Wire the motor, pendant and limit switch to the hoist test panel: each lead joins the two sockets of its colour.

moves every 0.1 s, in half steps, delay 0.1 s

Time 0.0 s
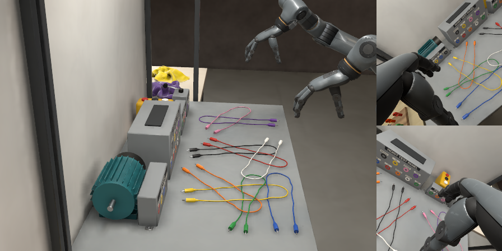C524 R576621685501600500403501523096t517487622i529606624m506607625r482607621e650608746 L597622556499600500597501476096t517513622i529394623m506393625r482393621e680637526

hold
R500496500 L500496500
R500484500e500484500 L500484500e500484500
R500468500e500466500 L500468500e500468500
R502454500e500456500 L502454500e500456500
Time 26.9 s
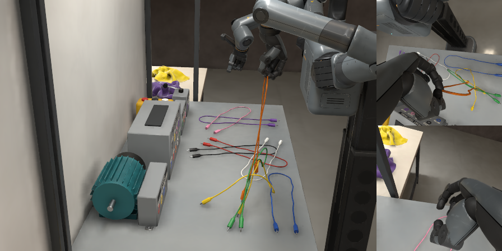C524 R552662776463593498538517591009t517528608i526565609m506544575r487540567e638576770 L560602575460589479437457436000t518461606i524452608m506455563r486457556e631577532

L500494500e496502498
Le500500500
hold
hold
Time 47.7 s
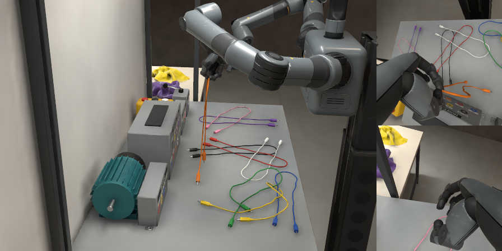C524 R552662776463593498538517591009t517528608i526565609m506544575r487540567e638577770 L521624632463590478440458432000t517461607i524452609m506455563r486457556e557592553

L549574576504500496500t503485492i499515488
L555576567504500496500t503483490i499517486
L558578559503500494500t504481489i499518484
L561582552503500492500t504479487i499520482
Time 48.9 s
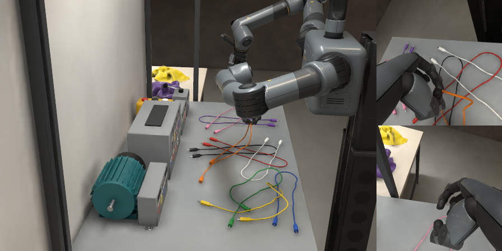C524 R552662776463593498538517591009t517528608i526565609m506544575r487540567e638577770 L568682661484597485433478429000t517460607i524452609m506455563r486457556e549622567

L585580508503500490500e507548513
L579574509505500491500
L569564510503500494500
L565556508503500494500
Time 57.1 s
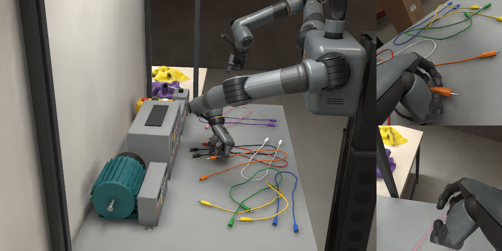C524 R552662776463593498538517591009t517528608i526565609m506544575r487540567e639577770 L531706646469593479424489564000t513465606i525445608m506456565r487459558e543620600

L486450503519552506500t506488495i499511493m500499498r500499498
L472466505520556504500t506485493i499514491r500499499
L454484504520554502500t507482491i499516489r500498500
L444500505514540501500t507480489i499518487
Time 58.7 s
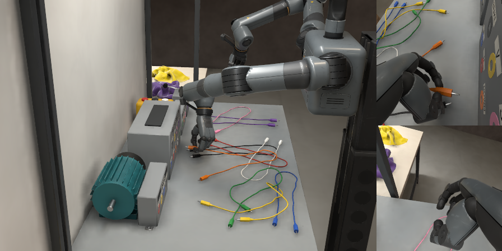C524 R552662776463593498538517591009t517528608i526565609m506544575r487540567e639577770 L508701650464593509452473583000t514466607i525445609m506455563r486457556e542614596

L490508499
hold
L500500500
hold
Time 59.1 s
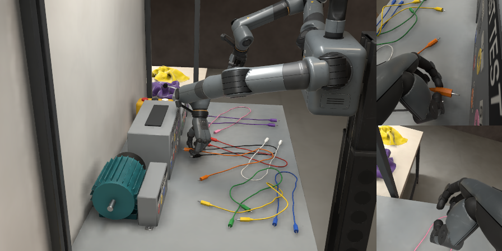C524 R552662776463593498538517591009t517528608i526565609m506544575r487540567e639577770 L506702650463592509452472583000t514466607i525445609m506455563r486457556e542615597

hold
L494502503500498502500
L488502503500498504500
L482500502
L480500502
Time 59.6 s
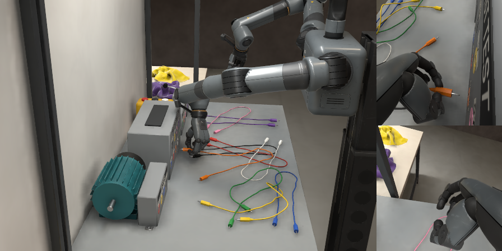C524 R552662776463593498538517591009t517528608i526565609m506544575r487540567e639577770 L504702650461592509452471583000t514466607i525445609m506455563r486457556e542615598

L484500502
L488500501
L490498501
L492500501
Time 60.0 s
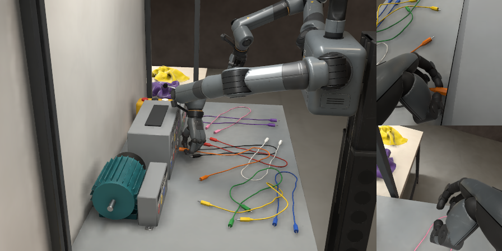C524 R552662776463593498538517591009t517528608i526565609m506544575r487540567e638577770 L501702651461592509452471583000t514466607i525445609m506455563r486457556e542616600

L494500501
hold
Lt505487494i499512493
Lt505485493i499514491
L498500500500498500500t506481490i499517488
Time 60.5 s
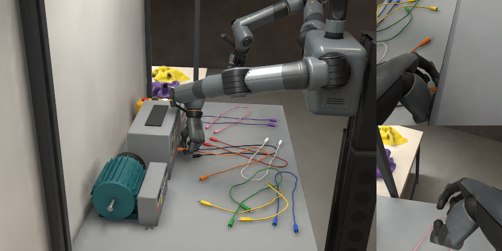C524 R552662776463593498538517591009t517528608i526565609m506544575r487540567e638577770 L500702651461592509452471583000t514466607i525445609m506455563r486457556e542616600

L494500501500492500500t507479488i499519486
L490500503500486500500t507478487i498521484
L488500503500482500500t508477486i498521483
L486500503500482500500
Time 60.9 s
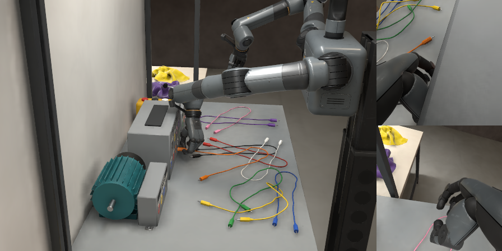C524 R552662776463593498538517591009t517528608i526565609m506544575r487540567e638577770 L499702651461592506446471579000t512464606i525445608m506455563r486457556e542617602

L486500503500486500500
L488500503500490500500t510482491i498519486
L486500503t511481490i498521484
L484500504t511479488i498522483
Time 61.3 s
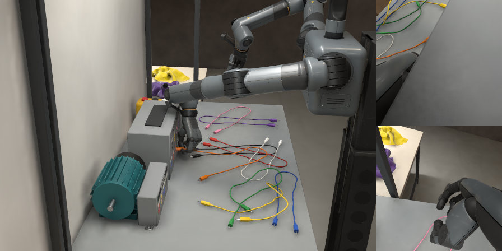C524 R552662776463593498538517591009t517528608i526565609m506544575r487540567e638577770 L497702651460592502438472573000t510462605i525446608m506455563r486457556e543618605

L482500504
L480500504i498523483
hold
hold
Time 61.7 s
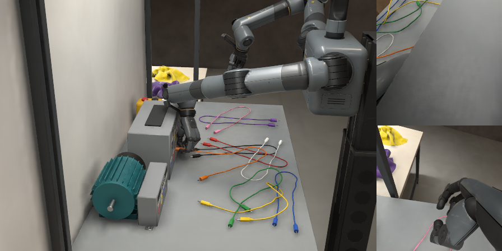C524 R552662776463593498538517591009t517528608i526565609m506544575r487540567e638577770 L496702651461592502438472573000t508460604i525445609m506455564r486457556e543619606

hold
L492502501502510502500
L498502500502518500500
L502502500500518500500
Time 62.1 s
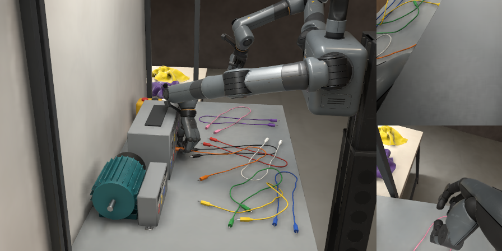C524 R552662776463593498538517591009t517528608i526565609m506544575r487540567e638577770 L496702651460591505442471576000t508460604i525445609m506455564r486457556e543618605

L504502500500516500500
L504500500
L504500502500504498500
hold
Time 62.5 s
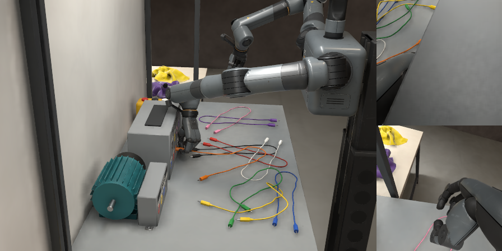C524 R552662776463593498538517591009t517528608i526565609m506544575r487540567e638577770 L496702651460591508448471580000t509461605i525445609m506455564r486457556e542617602

hold
R495506472500498500500 Lt506489495i499513492
R490514441500496500500 Lt500499500i500501500
R484522413502492500500 L504502502500502500500t500501500i500499500
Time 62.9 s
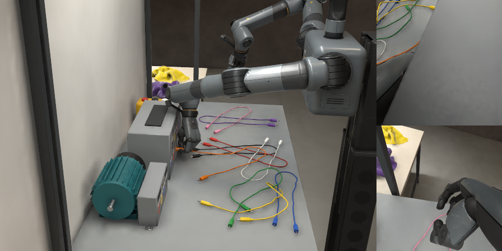C524 R551663770464593497537517591009t517528608i526565609m506544575r487540567e636579772 L496702651461592508448471580000t509462605i525445610m506455564r486457556e542617602

R480526393502490500500 L508498501t500501500i500499500
R479528385502488502500 L528488499t501501499i500498499
R479528383502488502500 L552472495t500502499i500498499
R481528383500486500500 L577456489t504509501i501491499m500501504r500502504
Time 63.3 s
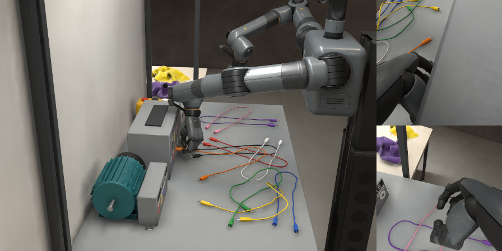C524 R546669746463593496529515595009t517528608i526565609m506544575r487540567e620593777 L502699651461592508449471581000t509464605i525443609m506455564r486457556e542614598

R481526385500486500500 L590448479498502500500t506508502i501492500m500500506r500501505
R481526383502486502500e394580480 L579448448498506498500t507506502i501495500m500500506r500501505
R479528383502484502500 L556452416496508498500t505502501m500500506r500501505
R479528381502484500500e389556448 L536458394496508498500m500500505r500501505
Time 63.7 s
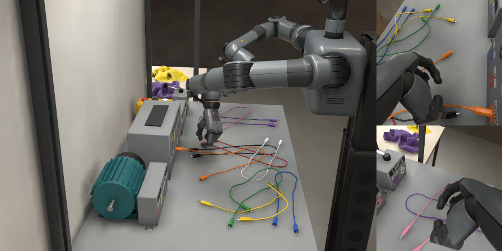C524 R543674724464593493519514597009t517528608i526565609m506544575r487540567e603607775 L518690643461592509452471583010t515471607i526435609m506455569r487458561e542607588

R481528381502484500500e385526433 L521464385496510498500m500501504r500501505
R479528381502482502500e384496421 L513466380496510498500r500501503
R481526383500482502500e393482408 L509468381494510499500t501500501m500500502
R481526383500482500500e400470395 L507468381494512499500m500500501
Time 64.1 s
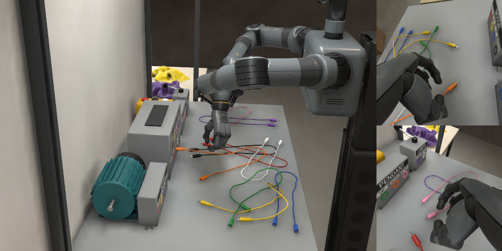C524 R538681698464593491507512599009t517528608i526565609m506544575r487540567e578614761 L522682619462592509458474587010t516472607i526436609m506456574r487460566e548597566

R481526385502484500500e413472384 L509468383494512499500t501500500
R481526385502484502500e428476380 L509468383494512501500
R481526385500484502500e447492385 L507468385496512500500
R481528385500484500500 L509468385496512498500
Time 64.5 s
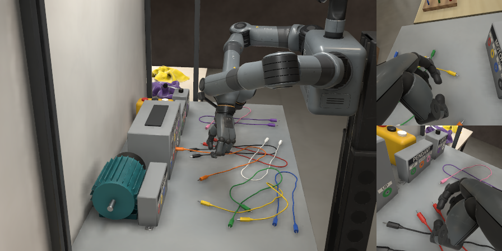C524 R534686673464593489494510599009t517528608i526565609m506544575r487540567e559608736 L524675593462592510467477592010t517472607i526436609m506456575r487460566e565589546

R481526383500484500500 L509466383494510501500
R481526385500484502500 L509468383494510501500
R481528385500486502500 L507470385496510500500
R479530385500488502500 L507468385496510500500
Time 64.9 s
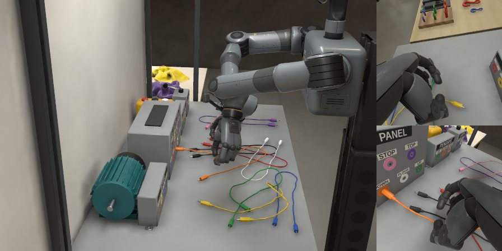C524 R530693648465593486483508598009t517528608i526565609m506544575r487540567e553613712 L526668567463592510475480595010t517472607i526436609m506456575r487460566e590585531

R479528389500488502500 L507468389496508500500
R483526401500490500500 L507474407496506500500
R486524421498492500500e522532432 L506480431496504500500
R491518445e520532454 L503488464498502500500
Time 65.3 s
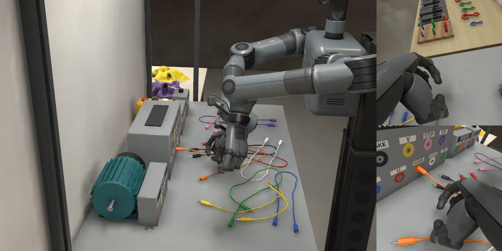C524 R525699622465593484475507597009t517528608i526565609m506544575r487540567e556620685 L527662543464593510481482597010t517472607i526436609m506456575r487460566e615585527

R493512465 L499496490
R495506484
hold
R500500500
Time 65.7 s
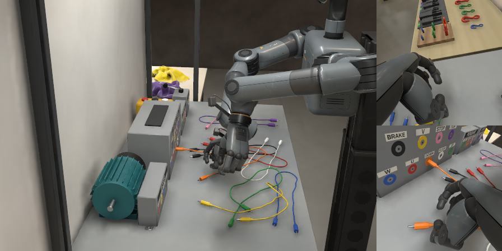C524 R524701618465592483475508596009t517528608i526565609m506544575r487540567e559623681 L527661542464593510481482597010t517472607i526436609m506456575r487460566e616584527

hold
R498504498
R489522491500498500500e511526491
R480542484e520538480
R483548488500498500500e522538476
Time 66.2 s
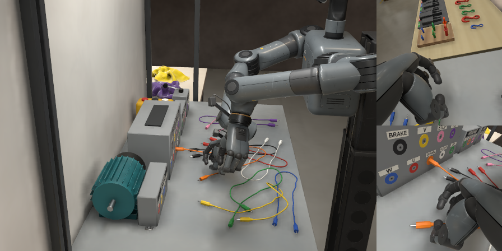C524 R523703616466592483474508596009t517528608i526565609m506544575r487540567e560625680 L527661542464593510481482597010t517472607i526436609m506456575r487460566e616584527

R489542493e519532486
R496530498500498502500e513526493
R500520500e508518497
Re504510500
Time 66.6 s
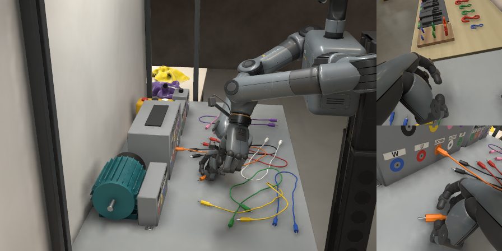C524 R521712614466592483473508596009t518529608i526565609m506544575r487540567e564633676 L527661542464593510481482597010t517472607i526436609m506456575r487460566e616584527

Rt499499500
hold
hold
Rt499502501i500498501 L500500500
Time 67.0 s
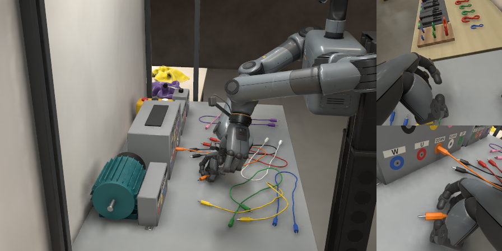C524 R521712614465592483473508596009t518528607i526564608m506544575r487540567e564633676 L527661542464593510481482597010t517472607i526436609m506456575r487460566e616584527

Rt499504501i499496501
hold
Ri500495500
Ri500495500
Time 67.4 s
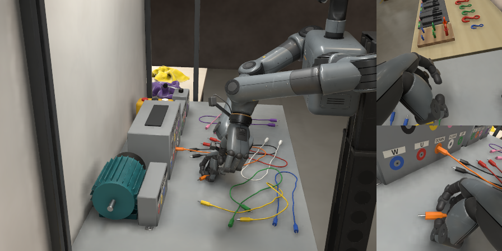C524 R521712614465592483473508596004t518531607i525561609m506544575r487540567e564633676 L528661542464593510481482597010t517472607i526436609m506456575r487460566e616584527

R498506502i500495500
Rt500497500i500498500
Rt501506497i500493496m500500498r500500498
Rt502516492i499486490m500500497r500500497
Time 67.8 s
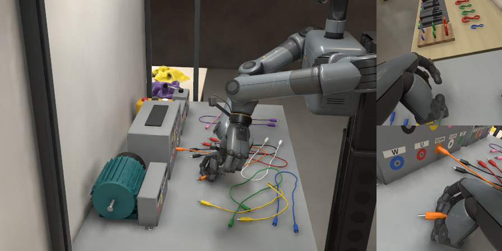C524 R521712614465592483473508596003t518531607i525557608m506544575r487540567e564633676 L528661542464593510481482597010t517472607i526436609m506456575r487460566e616584527

Rt503524488i498481485
Ri498480486m500500497r500500497
Rm500500497r500500497
Rm500500497
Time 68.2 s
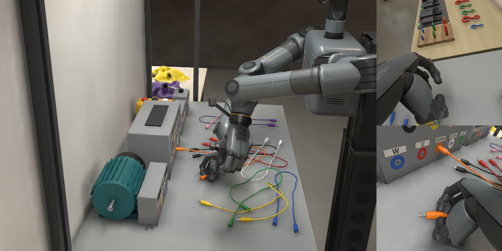C524 R521713614465592483473508596000t516534605i525555607m506544571r487540563e564633676 L527661542464593510481482597010t517472607i526436609m506456575r487460566e616584527

Rt505522489m500500497r500500497
Ri498480486m500500497
R500500504
R500482504t505522488i498479486m500500497r500501497
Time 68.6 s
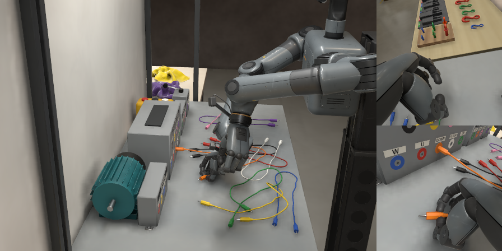C524 R521712614465592483473508596000t516534606i525555607m506544568r487540560e564633676 L527661542464593510481482597010t517472607i526436609m506456575r487460566e616584527

R501460508
R505438530500506498500t506520491i498481488m500500497
R509428557498512498500t507516493i499485490m500500497r500501498
R512438585498518498500t507513495i499487493e464458584
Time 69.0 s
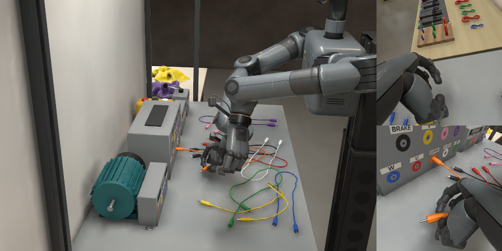C524 R521703619466592483476508597000t512535606i525554608m506544565r487541557e561629681 L527661542464593510481482597010t517472607i526436609m506456575r487460566e616584527

R516454607498522498500t507516493i499485490m500501498r500501499e469456593
R517472619498524496500t507519491i499483488m500501500e477456597
R520486621498526496500t507521489i498481486r500501500e485452598
R520494621496528496500t508523487i499479484e495458593
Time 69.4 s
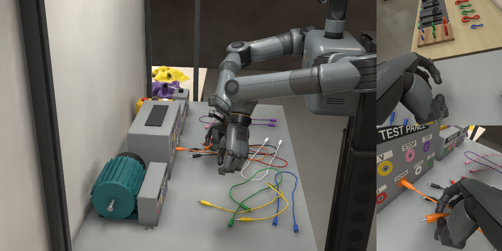C524 R525694642464592486491511599000t513534607i525554609m506545563r486542556e554620701 L527661542464593510481482597010t517472607i526436609m506456575r487460566e616584527

R520500623496530496500t508524486i498478482
R520502623496532496500
R520504623498532496500
R520504625498530496500
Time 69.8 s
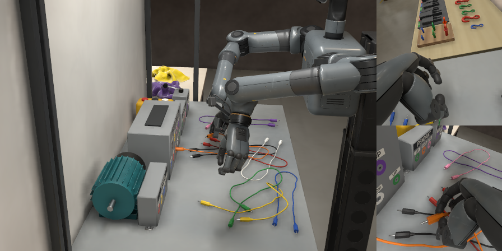C524 R529694672463593492516515598000t511536606i525554609m506545563r486543556e556614728 L527661542464593510481482597010t517472607i526436609m506456575r487460566e616585527

R520504623496528498500
R520504621496528498500t511521488i499480484
R517502619496528498500t510517492i499483488m500500499r500500499
R513504619496526498500t509513494i499487491m500500498r500501498
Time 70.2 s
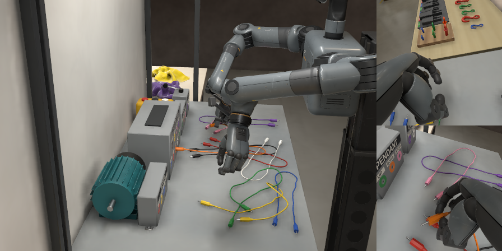C524 R533695695463593495534518592000t511536606i525553609m506545563r486543556e564611745 L527661542464593510481482597010t517472607i526436609m506456575r487460566e616585527

R505506618496524500500t508510496i499489493m500500499r500500499
R484510602498518500500i499489493
R462514582500514498500m500500501r500500501
R454514549500508498500
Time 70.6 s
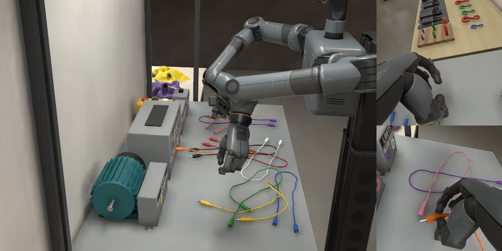C524 R530697721463593499549520584000t513534607i525554609m506545562r486543555e578607761 L528661542464593510481482597010t517472607i526436609m506456575r487460566e616585527

R458510518t506513494i499488492m500500501r500500501
R474504500
Rt505512494i499489493
hold
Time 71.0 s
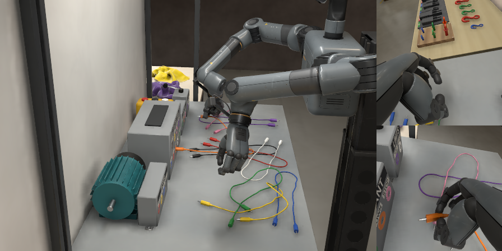C524 R524698723464593499551520584000t514534607i525554609m506545563r486543556e577608760 L527661542464593510481482597010t517472607i526436609m506456575r487460566e616585527

hold
R484506502500512500500
R466510503500522500500
R458514504500520500500
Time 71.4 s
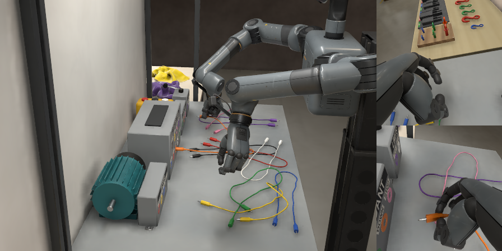C524 R522699723463593502555520581000t514533607i525554609m506545563r486543556e576609759 L528661542464593510481482597010t517472607i526436609m506456575r487460566e616585527

R458514504500512500500t506515493i499487491
R464516503500506500500t506517491i499485489
R476514502t506517492i499485490
R490508503t505514493i499488492
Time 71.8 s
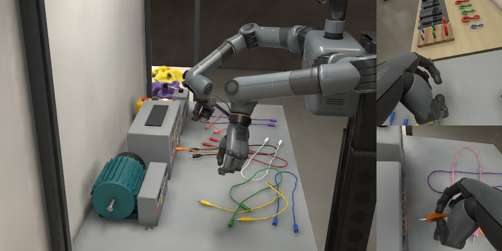C524 R513703724464593505562520576000t513534607i525554609m506545563r486543556e571613753 L527661542464593510481482597010t517472607i526436609m506456575r487460566e616585527

R498502502t505512495i499490494
R500500500
hold
hold
R496500500
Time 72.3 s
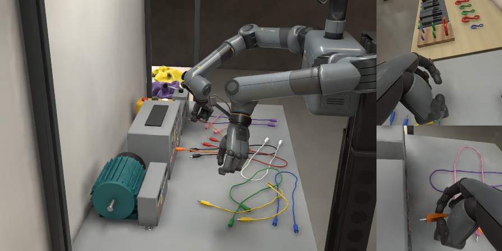C524 R512703724464593505562520576000t513534607i525554609m506545563r486543556e571614753 L527661542464593510481482597010t517472607i526436609m506456575r487460566e616585527

R492500501
R488500501
R486500501
R488498501
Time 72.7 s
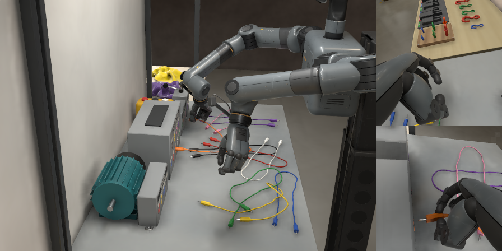C524 R510703724464593505562520576000t513534607i525554609m506545563r486543556e570614752 L527661542464593510481482597010t517472607i526436609m506456575r487460566e616585527

R488498501
R490500501
R492500501
hold
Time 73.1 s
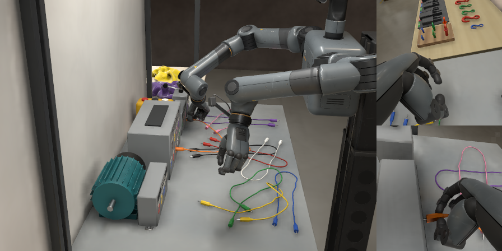C524 R508703724464593505562520576000t513534607i525554609m506545563r486543556e569614751 L527661542464593510481482597010t517472607i526436609m506456575r487460566e616585527

Rt505513494i499488493
Rt506516492i499486490
Rt506518491i499484489
R496500500500502500500t507521488i499481486
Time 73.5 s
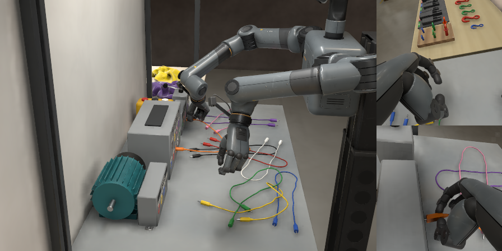C524 R508703725464593505562520576000t513534607i525554609m506545563r486543556e569614751 L527661542464593510481482597010t517472607i526436609m506456575r487460566e616585527

R492500501500508500500t507523486i498479484
R490500499500514500500t508524486i498478483
R486500497500518500500t509523487
R486502497500518500500t510521488
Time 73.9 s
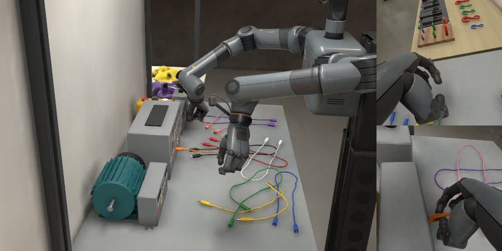C524 R506703725464593508569520570000t510538605i525554609m506545563r486543556e568616749 L528661542464593510481482597010t517472607i526436609m506456575r487460566e616585527

R486502497500514500500
R486500499500510500500
R484500500
R482500500
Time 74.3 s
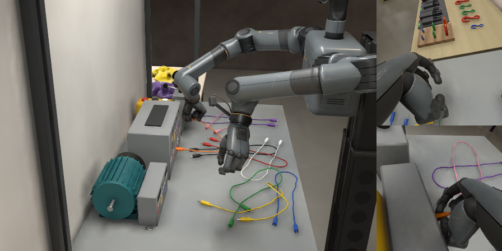C524 R505703725465593511574520564000t508539604i525554609m506545563r486543556e566617746 L528661542463593510481482597010t517472607i526436609m506456575r487460566e616585527

R480500500
R480500500t513518491
R484500500
hold
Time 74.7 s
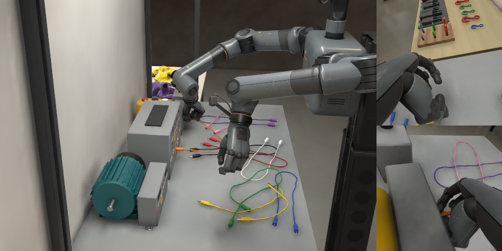C524 R503703725465593511574520564000t508540604i525554609m506545563r486543556e565617746 L528661542463593510481482597010t517472607i526436609m506456575r487460566e616585527

hold
hold
R492500501500490500500
R498500500500482500500
R500500500500480500500t514518490i498478481
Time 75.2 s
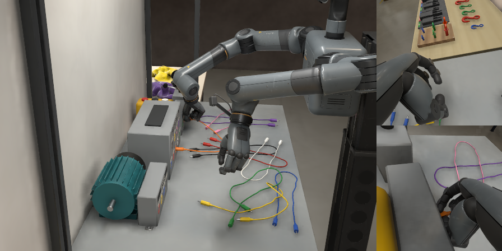C524 R503703725464593510572520566000t508539604i525554609m506545563r486543556e566617746 L528661542463593510481482597010t517472607i526436609m506456575r487460566e616585527

R502500500500484500500
R502502500500490498500
hold
hold
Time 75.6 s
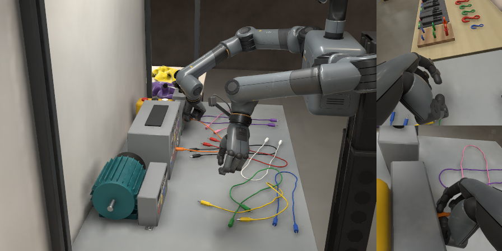C524 R504703725464593506565520574000t510538605i525554609m506545563r486543556e567615749 L528661542464593510481482597010t517472607i526436609m506456575r487460566e616585527

R500500500t510516492i499482486 L498500500
R500500500500500500500t504505498i500493496
Rt500499500i500501500
Rt500499500
Rt500499500i500502500 L502500500
